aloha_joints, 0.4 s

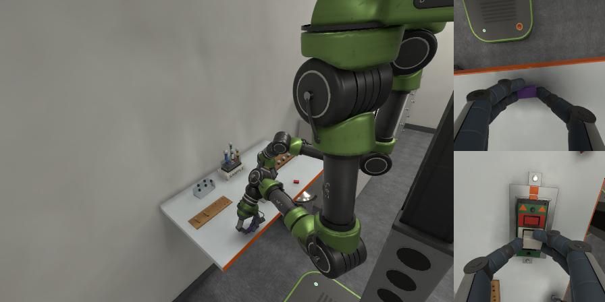R joints -26 -7 109 -11 -64 -162, 451 -57 925, -1 1 -100, -98 -18 0, 17, tips 0 -16 145, 12 13 145, -12 22 147. L joints -21 -16 108 -40 -98 -83, 351 190 868, 0 0 -100, 19 98 0, 19, tips 0 18 145, 12 -14 145, -12 -22 147. Torso joints 748. Base. Camera -68 627 1611, 65 -56 -51, -69 -72 -9
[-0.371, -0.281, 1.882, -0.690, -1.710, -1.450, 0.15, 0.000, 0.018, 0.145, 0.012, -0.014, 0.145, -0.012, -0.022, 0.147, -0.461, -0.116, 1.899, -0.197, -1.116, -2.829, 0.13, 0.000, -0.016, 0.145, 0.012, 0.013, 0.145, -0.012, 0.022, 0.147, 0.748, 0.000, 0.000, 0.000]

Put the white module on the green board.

[-0.371, -0.281, 1.882, -0.690, -1.710, -1.450, 0.02, 0.000, 0.011, 0.143, 0.012, -0.012, 0.145, -0.012, -0.014, 0.145, -0.459, -0.111, 1.881, -0.197, -1.104, -2.840, 0.02, 0.000, -0.010, 0.143, 0.012, 0.015, 0.145, -0.012, 0.010, 0.143, 0.748, 0.000, 0.000, 0.000]
